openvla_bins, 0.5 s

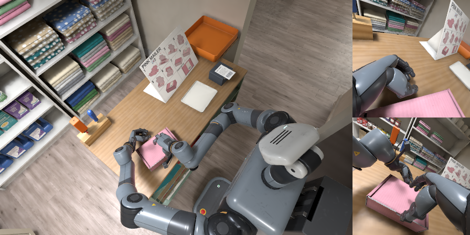R -73 162 1033, -13 45 88, -62 -73 29, 76, tips 17 0 124, 28 93 125, 6 93 125, -17 93 121. L -170 99 1158, 77 -8 63, 56 54 -62, 22, tips 17 -27 124, 25 -66 125, 6 -66 124, -14 -66 121. Base. Camera 1970, -6 -47 -88

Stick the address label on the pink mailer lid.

127 125 122 130 127 128 202 128 128 128 128 128 128 128 128 128 128 128 128 128 128 128 128 128 128 60 128 128 128 128 128 128 128 128 128 128 128 128 128 128 128
